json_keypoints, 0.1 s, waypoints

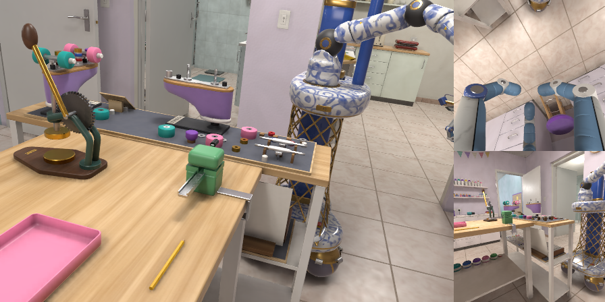R 381 489 890, 0 1 -100, -50 86 1, 31, tips 0 -23 133, 20 12 132, -20 12 133. Base. Camera 1671 90 1246, -88 -26 -39, -32 94 10
{"arm": {"points": [380.9, 487.5, 1010.1, 393.6, 466.9, 889.8, 368.1, 510.8, 890.3], "thumb": [0.0, -23.4, 133.0], "index": [20.1, 11.9, 132.5], "middle": [-20.1, 11.9, 132.6]}, "base": [0.0, 0.0, 0.000]}

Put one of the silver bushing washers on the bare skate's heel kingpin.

{"arm": {"points": [381.2, 487.8, 1021.8, 393.5, 467.2, 901.5, 368.2, 510.8, 902.0], "thumb": [0.0, -23.3, 133.0], "index": [19.9, 12.0, 132.7], "middle": [-20.0, 12.0, 132.8]}}
